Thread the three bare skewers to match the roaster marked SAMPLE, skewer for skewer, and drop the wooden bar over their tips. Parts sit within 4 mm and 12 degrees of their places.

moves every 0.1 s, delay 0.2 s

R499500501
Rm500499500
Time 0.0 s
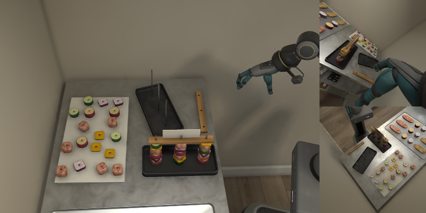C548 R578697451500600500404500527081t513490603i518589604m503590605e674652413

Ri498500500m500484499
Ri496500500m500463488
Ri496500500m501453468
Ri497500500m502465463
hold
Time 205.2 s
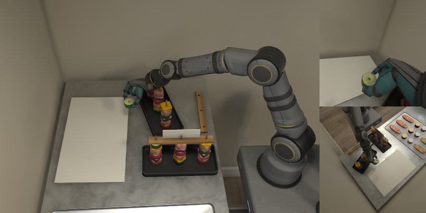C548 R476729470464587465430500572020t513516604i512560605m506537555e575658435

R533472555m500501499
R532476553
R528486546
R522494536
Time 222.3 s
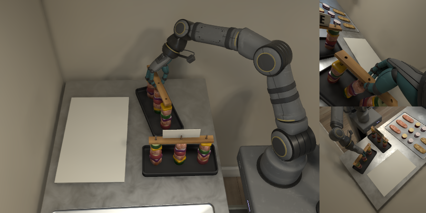C548 R501721482503600493406501467018t514524604i520555605m505555604e582661447

R500500500
hold
hold
R500505500
R500510500
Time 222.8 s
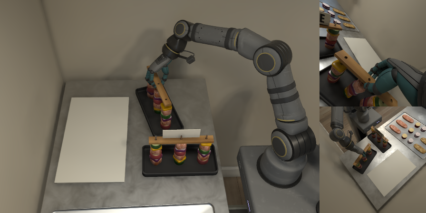C548 R501721482503600493406501467018t514524604i520554605m505555604e582661447

R500514500
R500514500
R499510500
hold
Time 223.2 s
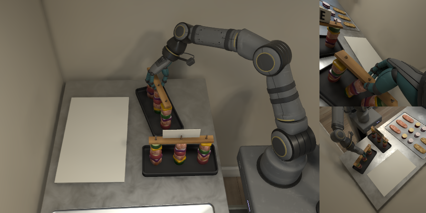C548 R501724482503600493406501467018t514524604i520554605m505555604e582662448

hold
hold
hold
R500501500t502513496i499493498m500495498
Rt500501500i500499500m500499500
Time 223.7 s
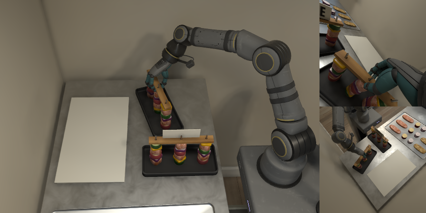C548 R501726482503600493406501467018t514524604i520554605m505555604e582662448

Rt500499500i500501500m500501500
Rt500499500i500502500m500502500
Rt500499500i500502500m500502500
Rt500498500i500503500m500503500
Rt500491500i500508500m500508500
R500498499t499489500i500511500m500511500
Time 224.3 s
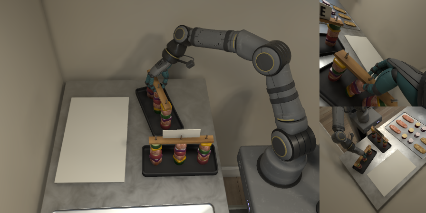C548 R501726482503600493405501467023t514521604i520557605m505557605e582662448

R500488500
R503476502
R513465509
R525459517
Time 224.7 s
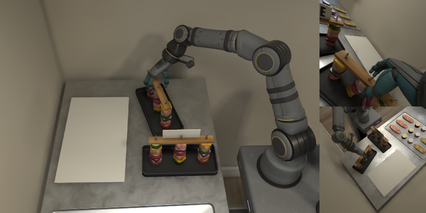C548 R501726482503600493405501467043t513512605i520567605m505567605e582662448

R538460525
R546464530
R549470532
R549475532
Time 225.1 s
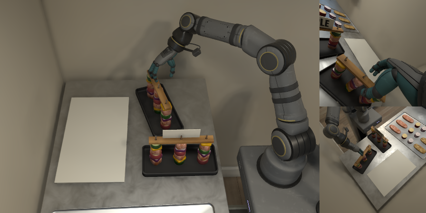C548 R507714486503600494405500467046t513510605i520568605m505569605e585660447

R542481528
R534488523
R522494514
hold
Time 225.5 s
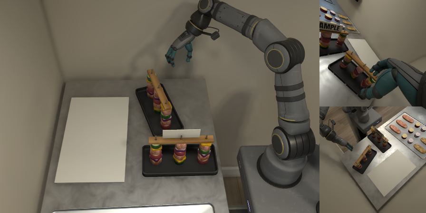C548 R522705496503600494405500468046t513510605i520568605m505569605e590659447

R504499503
hold
hold
hold
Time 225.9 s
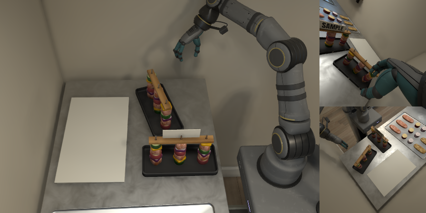C548 R528704500503600493405500467046t513510605i520568605m505569605e592659448

hold
hold
hold
hold
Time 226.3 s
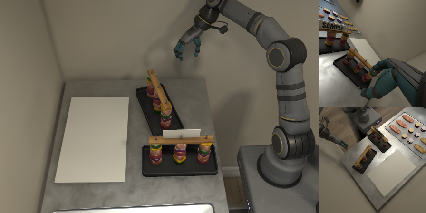C548 R528704500503600493405501467046t513510605i520568605m505569605e592659449

hold
hold
hold
hold
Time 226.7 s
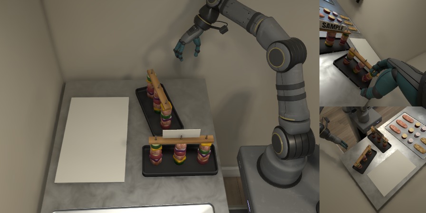C548 R528704500503600493405501467046t513510605i520568605m505569605e592659449

done
